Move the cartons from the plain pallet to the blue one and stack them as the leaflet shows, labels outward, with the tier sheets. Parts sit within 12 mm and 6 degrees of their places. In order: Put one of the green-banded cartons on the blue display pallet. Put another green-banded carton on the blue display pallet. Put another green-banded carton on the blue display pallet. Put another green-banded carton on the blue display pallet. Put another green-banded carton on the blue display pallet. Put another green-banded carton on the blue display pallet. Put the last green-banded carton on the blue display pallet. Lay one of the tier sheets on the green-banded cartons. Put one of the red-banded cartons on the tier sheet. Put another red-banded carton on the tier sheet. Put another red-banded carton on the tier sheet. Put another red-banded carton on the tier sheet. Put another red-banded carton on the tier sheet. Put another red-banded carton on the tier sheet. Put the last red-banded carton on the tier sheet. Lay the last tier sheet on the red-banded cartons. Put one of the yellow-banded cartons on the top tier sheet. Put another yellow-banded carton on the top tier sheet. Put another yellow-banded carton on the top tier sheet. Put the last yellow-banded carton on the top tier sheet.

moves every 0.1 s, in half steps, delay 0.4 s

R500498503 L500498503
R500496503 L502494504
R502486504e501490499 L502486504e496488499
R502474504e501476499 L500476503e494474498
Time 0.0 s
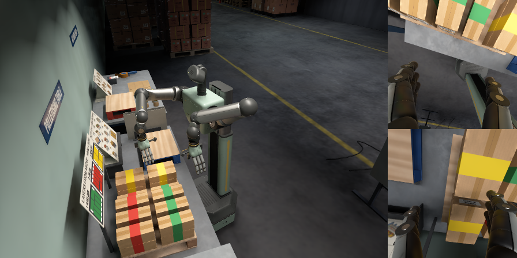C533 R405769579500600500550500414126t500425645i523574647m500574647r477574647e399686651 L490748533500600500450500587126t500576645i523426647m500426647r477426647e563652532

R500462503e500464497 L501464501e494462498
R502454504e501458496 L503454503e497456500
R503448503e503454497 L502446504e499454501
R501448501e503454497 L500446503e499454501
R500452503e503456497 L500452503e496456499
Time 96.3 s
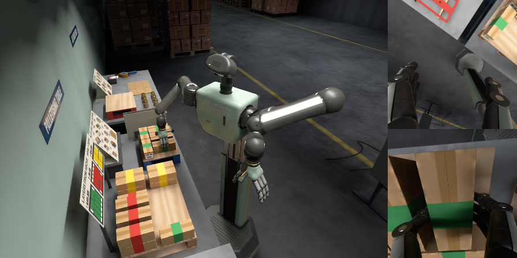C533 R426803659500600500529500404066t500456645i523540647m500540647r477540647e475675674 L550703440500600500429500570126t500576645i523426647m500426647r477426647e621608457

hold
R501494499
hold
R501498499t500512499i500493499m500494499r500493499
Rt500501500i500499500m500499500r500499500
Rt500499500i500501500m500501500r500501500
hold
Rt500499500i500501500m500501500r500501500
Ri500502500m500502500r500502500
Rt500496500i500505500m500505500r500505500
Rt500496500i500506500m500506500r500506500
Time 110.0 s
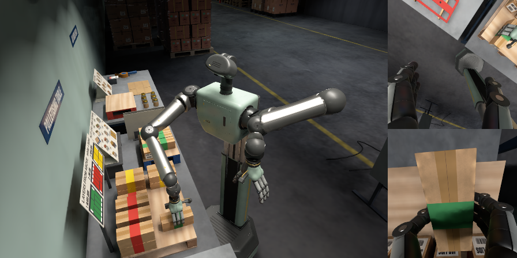C533 R462803480500600501530501405066t500456645i523540647m500540647r477540647e431688531 L550703439500600500429500570126t500576645i523426647m500426647r477426647e621608457

R477366523e460416526
R473372527e464420532
R468378533e465410539
R460386542e469404547 Le493496496
R441418563e462428573
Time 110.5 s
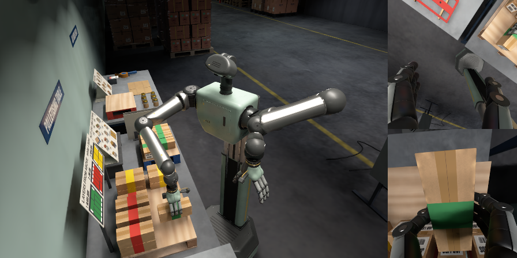C533 R458777483500600500530500405066t500456645i523540647m500540647r477540647e422672537 L550703439500600500429500570126t500576645i523426647m500426647r477426647e621608457

R427458585e456464595
R420480600e456484610
R420490605e462490618
R429496611e473496618
R437496610e481500624
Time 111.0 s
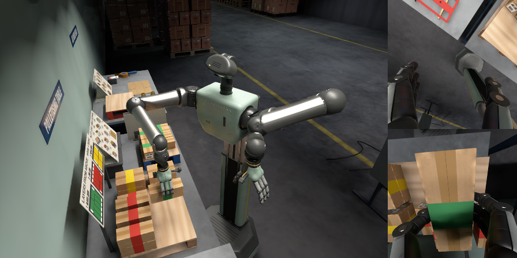C533 R445754497500600500530500405066t500456645i523540647m500540647r477540647e411653555 L550703439500600500429500570126t500576645i523426647m500426647r477426647e621608457

R443500615e489504630
R449504618e501510629
R457508617e510512627
R462512624500502500500
R472514625
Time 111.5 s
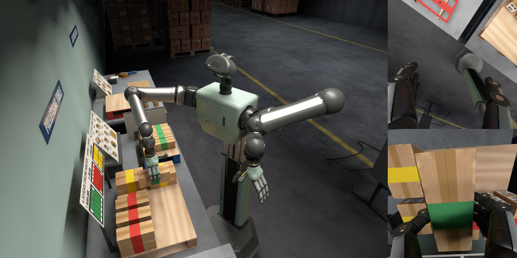C533 R426754526500600500530500405066t500456645i523540647m500540647r477540647e404653590 L550703439500600500429500570126t500576645i523426647m500426647r477426647e621608457

R482514626
R489512627
R498510626
R509512623
R516512624e598524606
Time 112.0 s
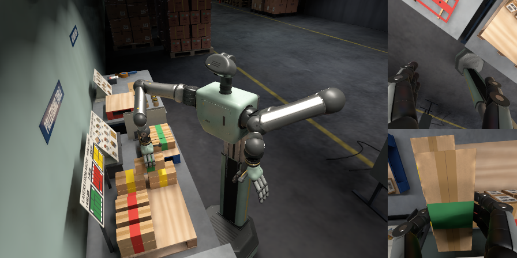C533 R416759560501600500529499404066t500456645i523540647m500540647r477540647e412659627 L550703440500600500429500570126t500576645i523426647m500426647r477426647e621608457

R523514625e606502597
R527516623e607478581
R533518623500500503500 Le499500499
R540518621e621476562
R547520616e612472546
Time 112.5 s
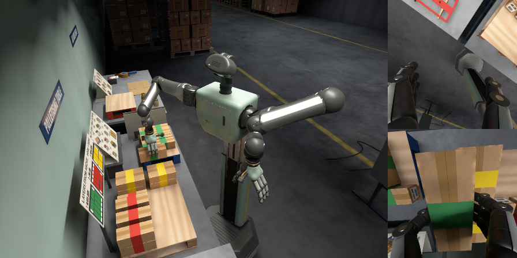C533 R417763590501600500529499404066t500456645i523540647m500540647r477540647e432666654 L550703440500600500429500570126t500576645i523426647m500426647r477426647e621608457

R548520612e607476533
R549538602e596492524
R545558585e567504514
R530578556e524520506
R517592529e489540498 Le501504501
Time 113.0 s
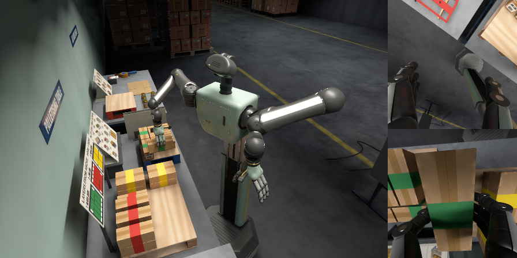C533 R427770623500600500529500404066t500456645i523540647m500540647r477540647e463661672 L550703440500600500429500570126t500576645i523426647m500426647r477426647e621608457

R506580508e476540494
R501552501e481530494
R503526500
hold
R503492500
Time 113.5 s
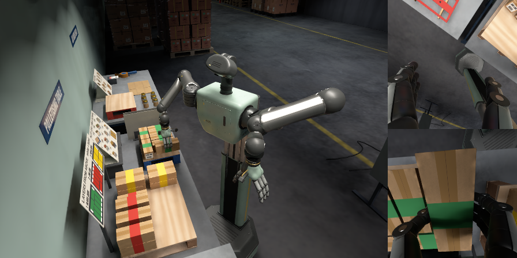C533 R435792640500600500529500404066t500456645i523540647m500540647r477540647e475667675 L550703440500600500429500570126t500576645i523426647m500426647r477426647e621608457

hold
hold
hold
R503494497
hold
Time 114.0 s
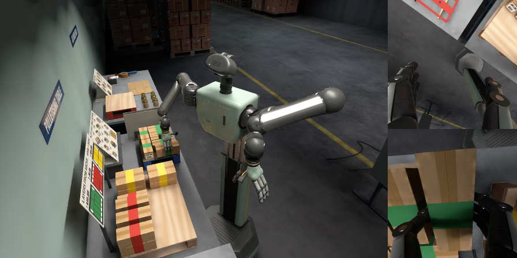C533 R435796640500600500529500404066t500456645i523540647m500540647r477540647e473669675 L550703440500600500429500570126t500576645i523426647m500426647r477426647e621608456

R503494497
hold
hold
hold
R494502500500502500500
R486512501
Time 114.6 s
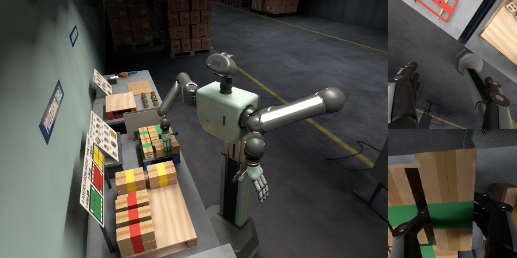C533 R435796640500600500529500404066t500456645i523540647m500540647r477540647e473669675 L550703440500600500429500570126t500576645i523426647m500426647r477426647e621608457

R480516501
R480516501500502500500e484520494
R489516503501502501500e515540498
R499516501501500501500e545558500
R507508498e532544497
hold
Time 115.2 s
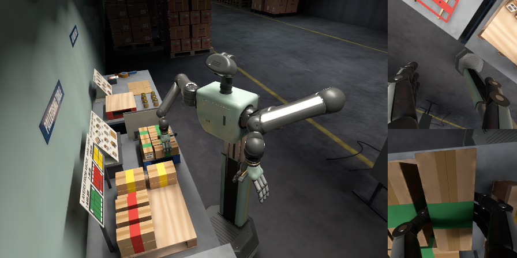C533 R432800640500600500528500404066t500456645i523540647m500540647r477540647e469672673 L550703440500600500429500570126t500576645i523426647m500426647r477426647e621608457

Rm500489499
hold
R500496500
hold
hold
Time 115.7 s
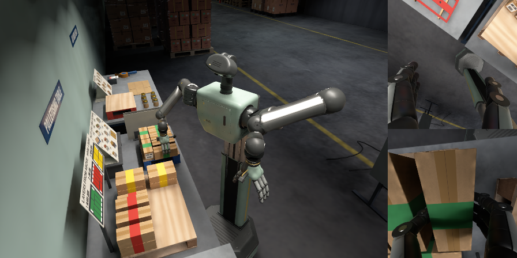C533 R431803640500600501528501404066t500456645i523540647m500540646r477540647e475680673 L550703440500600500429500570126t500576645i523426647m500426647r477426647e621608457

hold
R501494499
hold
hold
R501494501
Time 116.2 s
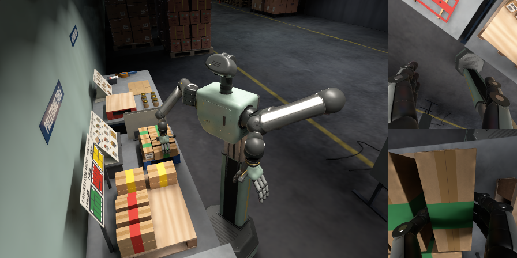C533 R431803640500600500528500404066t500456645i523540647m500540647r477540647e475680673 L550703440500600500429500570126t500576645i523426647m500426647r477426647e621608457

Rt500521497i500489499r500489499
R501500501t500510499i500495499m500495499r500495499
Rt500499500i500500501m500501500r500500501
R503498500i500501500r500501500
Rt500499500m500501500
Ri500501500m500501500r500501500
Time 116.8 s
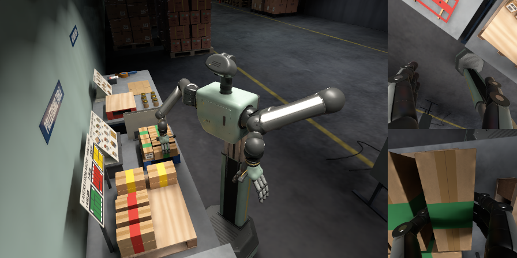C533 R431803640500600500528500404067t500456645i523540647m500540647r477540647e475680673 L550703440500600500429500570126t500576645i523426647m500426647r477426647e621608457

Rt500499500i500502500m500502500r500502500
Rt500495500i500506500m500505500r500506500
Rm500505500
Rt500496500
Rt500498500
R503496500509500502500
R505490497522500506500m500501500e490506496
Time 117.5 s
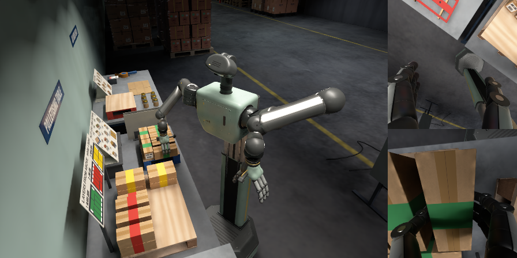C533 R431803640500600500528500404076t500451645i523546647m500545647r477546647e475680673 L550703440500600500429500570126t500576645i523426647m500426647r477426647e621608457

R505484494532500509500e507534493
R502478494536502511500t500501500e537578485
R504476496535502509500e559612470
R504476496535500509500e558630450
R500482497526498507500e534598455
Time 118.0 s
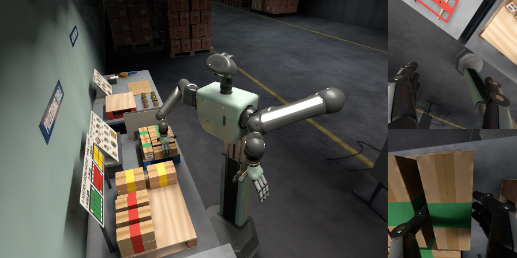C533 R431802640497599511528511405079t500450645i523547647m500547647r477547647e474680673 L550703440500600500429500570126t500576645i523426647m500426647r477426647e621608457

R497492503513500503500e507540480
R497500516e495496503
R494502524e494478513
R493500526e495476514
R494500524e494472516
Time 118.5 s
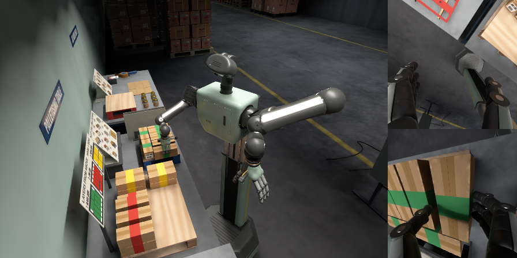C533 R431796639489592537526539412079t500450645i523547647m500547647r477547647e486707664 L550703440500600500429500570126t500576645i523426647m500426647r477426647e621608457

R497500519m500499500r500499499e491474513
R499500513i500498499r500498499e489476512
R499500507m500498500e491484508
hold
Ri500498500
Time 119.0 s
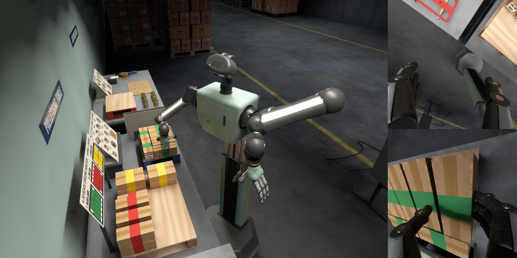C533 R430796644489592538526539412080t500450645i523549647m500548646r477549647e485702667 L550703440500600500429500570126t500576645i523426647m500426647r477426647e621608457

hold
Ri500498501r500498501
R501480499t500503500m500499500e485482508
R504450493t500507500i500499500r500499500e457450515
R486424501496498499500t500510500e445412523
R459414519490496496500t500510500e452386527
R433422539483494493500t500508500i500501500r500501500e466382520
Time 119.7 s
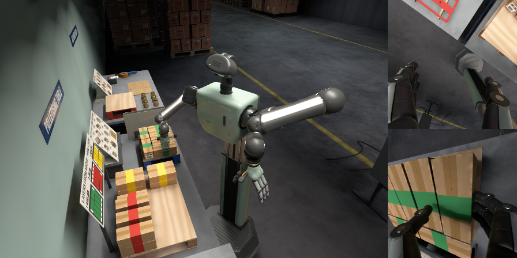C533 R430796645489592538525539412080t500451645i523548646m500548646r477548646e482697669 L550703440500600500429500570126t500576645i523426647m500426647r477426647e621608457

R410436554478492491500t500508500e474400511
R396446563477492493500t500510500e477440501
R392448567477492493500t500511500e469456496
R392448567475490492500t500512500e454466489
R396450566475490492500t500512500e434474481
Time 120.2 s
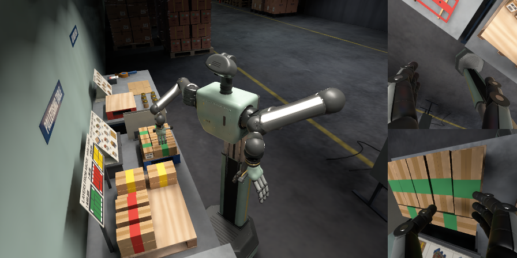C533 R419776651491595529530530409068t500461645i523547646m500547646r477547646e471670674 L550703440500600500429500570126t500576645i523426647m500426647r477426647e621608457

R402452563477492493500t500503499i500497500m500497500r500497500e420470469
R410456559480494493500t500509497i500491500m500491500r500491500e402464453
R421460550484494494500t500502500i500496500m500496500r500496500e400472446
R440470538488496495500t500504500i500495500m500495500r500495500e413492444
R463480526494498498500i500495500m500495500r500495500e441504458
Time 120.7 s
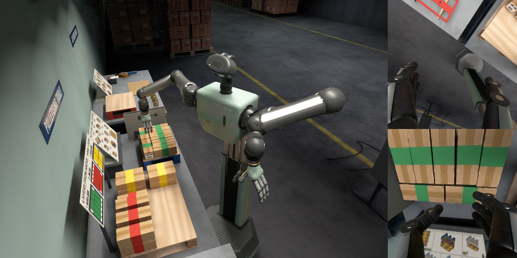C533 R390763668498600506539506408054t500475645i523548646m500547646r477548646e456661669 L550703440500600500429500570126t500576645i523426647m500426647r477426647e621608457

R488492511i500491500m500491500r500491500
R502494504i500489500m500489500r500489500
Ri500488500m500488500r500488500
R503496503500500500500i500488500m500488500r500488500
Ri500488500m500488500r500488500
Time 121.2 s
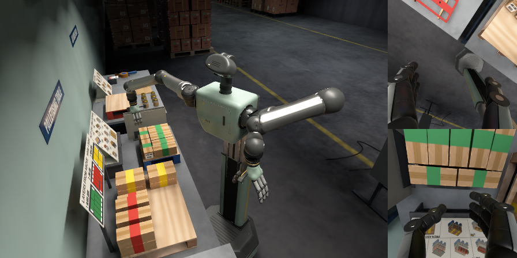C533 R373755677503600494543493410043t500479644i523541646m500541646r477541646e437658658 L549703440500600500429500570126t500576645i523426647m500426647r477426647e621608457

Rt500502500i500499500m500499500r500499500
Rt500511497i500496499m500497499r500496499
Rt500500501i500498500m500498500r500498500 B499497498
Rt500498501i500495500m500496500r500495500 B495487493
Rm500496501 B490474487
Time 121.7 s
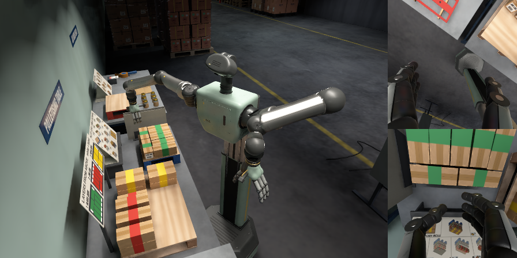C533 R373755678503600494543493410025t500480644i523523647m500523646r477523647e436658658 L550703440500600500429500570126t500576645i523426647m500426647r477426647e621608456

Rt500499500i500499500m500499500r500499500 B485462481
Rt500509497i500496499m500496499r500496499 B481453476
Rt500499500i500498500m500498500r500498500 B478449473
B478448473
B480452475
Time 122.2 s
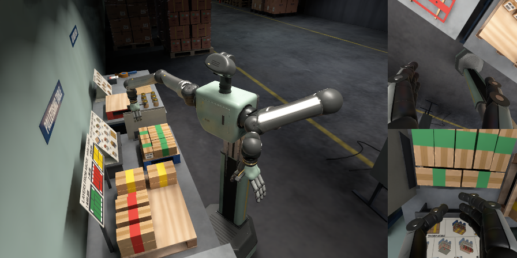C533 R374753685503600495541494409021t500482645i523520646m500521646r477520646e436658665 L546704443500600501430499571126t500576645i523426647m500426647r477426647e617608460

R507492493 B484459479
B488470484
B493483490
hold
hold
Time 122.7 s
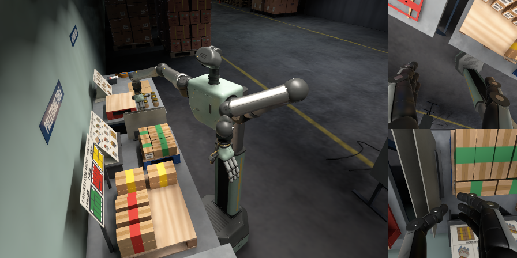C533 R375756734503600493531493405019t500482644i523518646m500518647r477518646e436658707 L521703476500600499438501578126t500576645i523426647m500426647r477426647e593608484

hold
hold
hold
hold
hold
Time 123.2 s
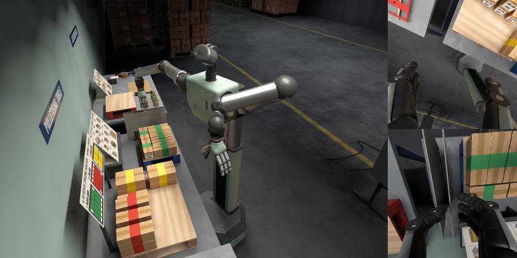C533 R377754742502600494529493405020t500481645i523518646m500518647r477518646e437658714 L517703480500600500440500580126t500576645i523426647m500426647r477426647e590608487

hold
hold
hold
R506516502
R507534507
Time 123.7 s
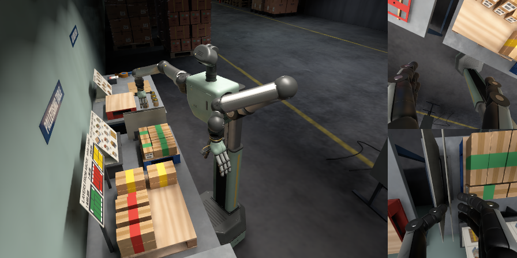C533 R377755743502600493529493405020t500481645i523518646m500518647r477518646e436658713 L516703482500600500440500580126t500576645i523426647m500426647r477426647e589608487

R507538507
R509534505
R509540502
R506546500
R503542500
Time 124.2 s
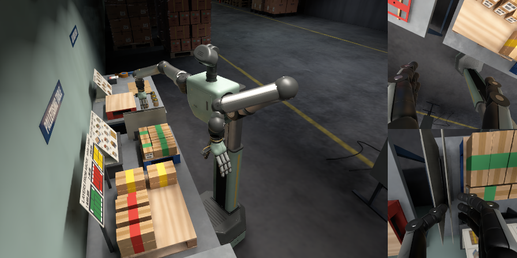C533 R377760743502600494529493405020t500481645i523518646m500518647r477518646e435660713 L516703481500600500440500580126t500576645i523426647m500426647r477426647e589608487

R501530501
R503516500
hold
hold
hold
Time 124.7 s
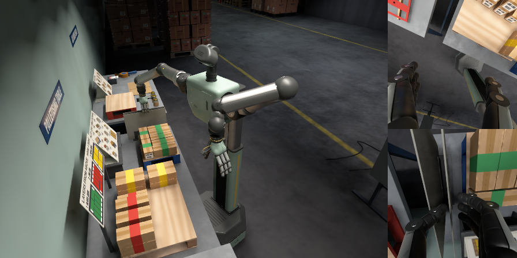C533 R378771744502600494529493405020t500481645i523518646m500518647r477518646e432663711 L517703481500600500440500580126t500576645i523426647m500426647r477426647e589608487

R503498500
hold
Rt500503500i500497500m500496500r500497500
Rt500504500i500495500m500495500r500496500
Rt500504500m500495500r500496500
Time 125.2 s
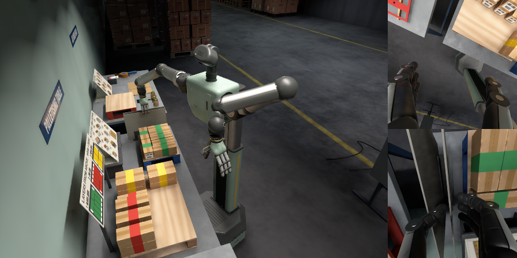C533 R378773744502600494529493405020t500481645i523518646m500518647r477518646e432663711 L517703481500600500440500580126t500576645i523426647m500426647r477426647e589608487

Rt500504500i500495500m500495500r500495500
Rt500504500i500495500m500495500r500496500
Rt500504500i500495500m500495500r500495500
Rt500504500i500495500m500495500r500495500
Rt500504500i500495500m500494500r500495500
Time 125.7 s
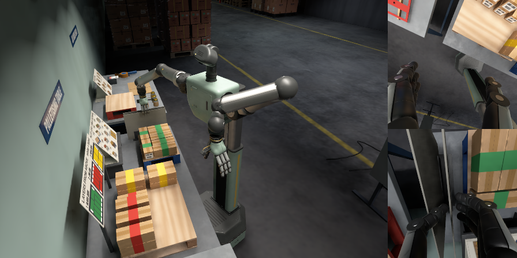C533 R378773744502600494529493405012t500484645i523514646m500514647r477515646e432663711 L516703481500600500440500580126t500576645i523426647m500426647r477426647e589608487

Rt500504500i500495500r500495500
Rt500500501i500499500m500499500r500498500
Rt500509496i500496498m500495497r500496498
Rt500518490i500491495m500491495r500492496
Rt500525485i500487493m500487493r500489494
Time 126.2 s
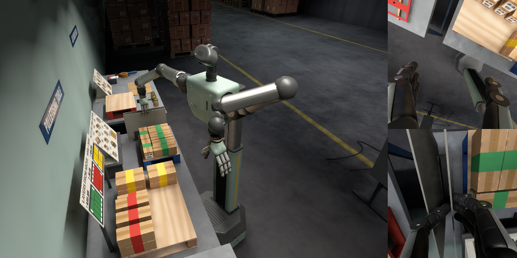C533 R378773744502600494529493405001t500489645i523507647m500507647r477508647e432663711 L516703481500600500440500580126t500576645i523426647m500426647r477426647e589608487

Ri500488494
Rm500487494r500489495
Rt500523487i500488494
hold
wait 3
R504498501
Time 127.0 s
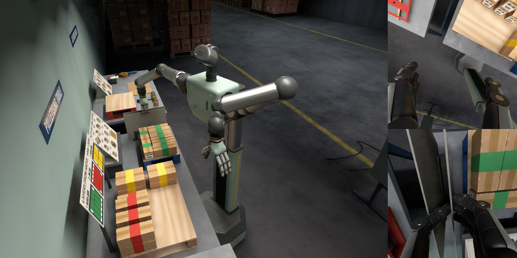C533 R378773744502600494529493405000t500491644i523506646m500506646r477506646e432663711 L516703481500600500440500580126t500576645i523426647m500426647r477426647e589608487

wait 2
R503496500
hold
R503494500
R503476500
R503454500
R501432499
R503416500
R503408500
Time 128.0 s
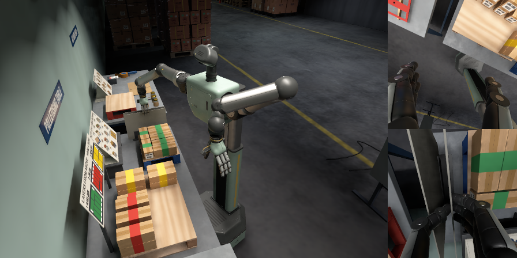C533 R378772744502600494529493405000t500491644i523506646m500506646r477506646e433662711 L516703481500600500440500580126t500576645i523426647m500426647r477426647e589608487

R504408498
R504408498e510456501
R503414500e504448496
R501428499e501454493
R501444499e498468493
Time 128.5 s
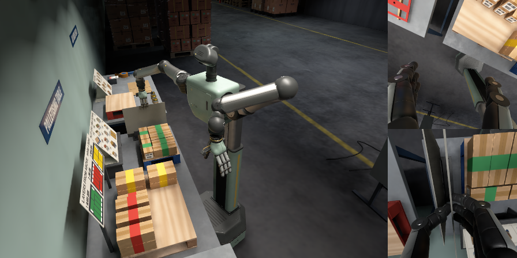C533 R378752744502600494529494405000t500491644i523506646m500506646r477506646e438655714 L517703481500600500440500580126t500576645i523426647m500426647r477426647e589608487

R503470497e498484496
R503488500e501492499
hold
hold
hold
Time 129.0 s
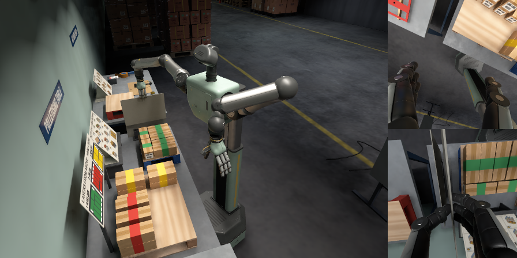C533 R378734744502600494529493405000t500491644i523506646m500506646r477506646e439646713 L517703481500600500440500580126t500576645i523426647m500426647r477426647e589608487

B495502500
B487507500
B479512500
B470517500
B462521500
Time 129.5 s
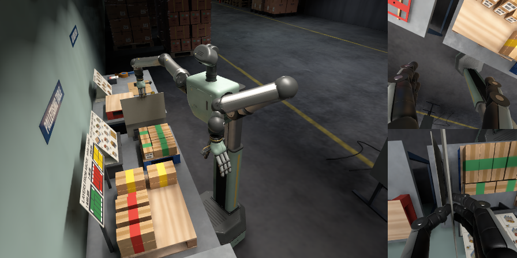C533 R378733744502600494529493405000t500491644i523506646m500506646r477506646e439644713 L516703481500600500440500580126t500576645i523426647m500426647r477426647e589608487

B455525500
B450527500
B445530500
B443531500
B442532500
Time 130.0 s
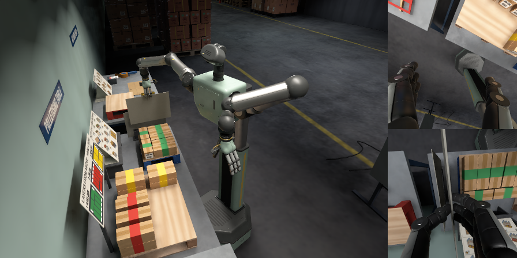C533 R396733747502600494529493405000t500491644i523506646m500506646r477506646e461644717 L534703484500600500440500580126t500576645i523426647m500426647r477426647e611608490

B440533500
B441532500
B445530500
B448529500
B454525500
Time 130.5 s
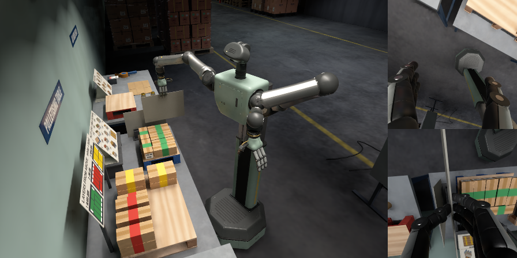C533 R426733752502600494529493405000t500491644i523506646m500506646r477506646e488644721 L564703489500600500440500580126t500576645i523426647m500426647r477426647e637608495

B460522500
B468518501
B476513501
B484508500
hold
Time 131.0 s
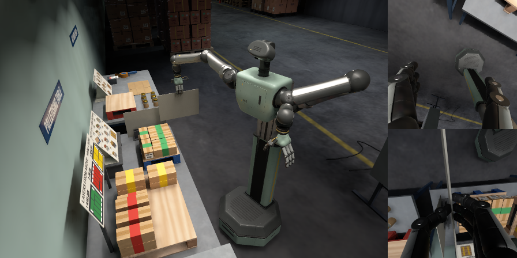C533 R462733757502600494529493405000t500491644i523506646m500506646r477506646e525645727 L601703494500600500440500580126t500576645i523426647m500426647r477426647e675608500

hold
hold
hold
hold
hold
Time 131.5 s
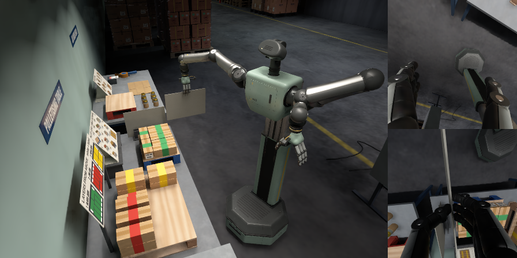C533 R473732759502600494529493405000t500491644i523506646m500506646r477506646e533645728 L612703496499600500440500580126t500576645i523426647m500426647r477426647e683608502

hold
hold
hold
R504488490506492502500
R509476478512482505500e542458510
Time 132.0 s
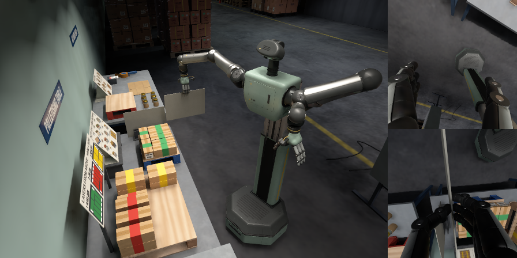C533 R472733759502600494529493405000t500491644i523506646m500506646r477506646e533644728 L611703496500600500440500580126t500576645i523426647m500426647r477426647e683608502

R515468468515476508500e549438506
R519470458517472507500e551442503
R514482451518468510500e549462506
R508494449516466512500
R505502449515468510500
